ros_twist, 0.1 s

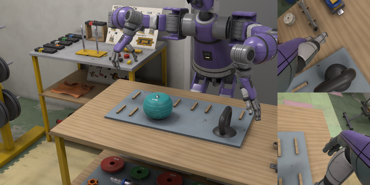R 477 -270 203, -12 19 -97, 76 -62 -22, 80, tips 15 -1 124, 21 94 125, 4 95 125, -12 95 121. L 608 290 142, 1 -52 -86, 3 -86 52, 28, tips 61 -102 74, 27 -140 100, 4 -150 105, -18 -143 99. Base. Camera 1889 553 831, -79 -43 -43, -46 89 -4

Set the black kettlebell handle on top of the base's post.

right_twist: {linear: {x: 0.000, y: 0.000, z: 0.000}, angular: {x: 0.00, y: 0.00, z: 0.00}}
right_gripper: {position: 0.081}
right_thumb: {thumb_x: 0.000, thumb_y: 0.000, thumb_z: 0.000}
right_index: {index_x: 0.000, index_y: 0.000, index_z: 0.000}
right_middle: {middle_x: 0.000, middle_y: 0.000, middle_z: 0.000}
right_ring: {ring_x: 0.000, ring_y: 0.000, ring_z: 0.000}
left_twist: {linear: {x: 0.000, y: 0.000, z: 0.000}, angular: {x: 0.00, y: 0.00, z: 0.00}}
left_gripper: {position: 0.000}
left_thumb: {thumb_x: 0.018, thumb_y: 0.023, thumb_z: 0.027}
left_index: {index_x: -0.009, index_y: 0.200, index_z: -0.030}
left_middle: {middle_x: 0.000, middle_y: 0.267, middle_z: 0.024}
left_ring: {ring_x: 0.016, ring_y: 0.228, ring_z: 0.076}
cmd_vel: {linear: {x: 0.000, y: 0.000}, angular: {z: 0.00}}
